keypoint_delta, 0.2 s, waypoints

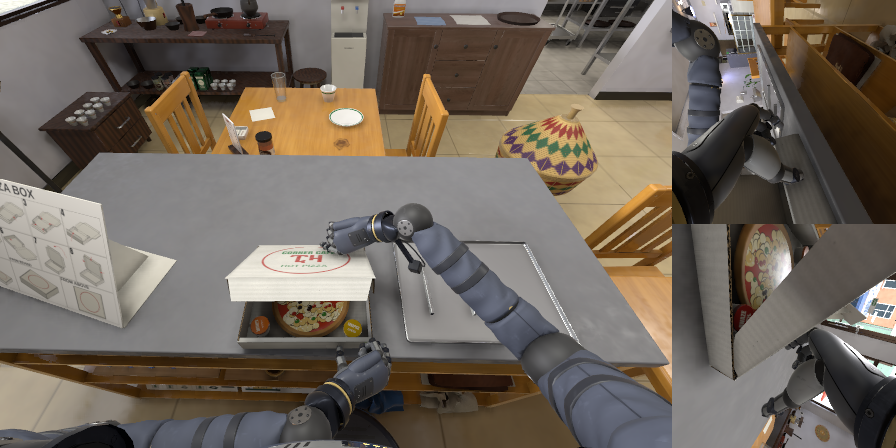R 12 551 421, -25 63 73, -87 18 -46, 68, tips 15 -12 123, 16 98 126, 6 44 74, -10 40 66, -21 39 59. L 55 606 162, -4 62 78, -100 0 -5, 51, tips 16 -1 125, 15 -92 125, 6 -43 74, -10 -40 66, -21 -39 59. Base. Camera 640, 0 77 64, 100 0 0

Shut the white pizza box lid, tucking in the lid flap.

R489494502498514489506509491t500500500i500499500m500500500r500500500l500499500 L499501501506499501497499500t498500499r500500500l501500500 B500500500
